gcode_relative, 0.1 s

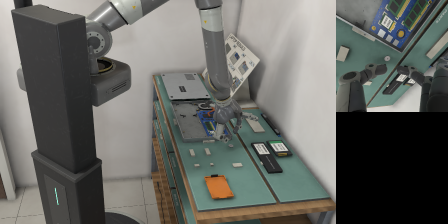R 435 -390 63, 26 -23 -94, 92 -24 31, 23, tips 0 -24 158, 30 122 159, 0 22 160, -30 124 157. Base. Camera -670 -773 837, 72 46 -51, 56 -83 5

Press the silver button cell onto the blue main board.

G91 G1 X-0.1 Y1.1 Z-5.2 A1.1 B1.4 C0.0 S23.4
M100 (index) 0.0 1.4 -1.3
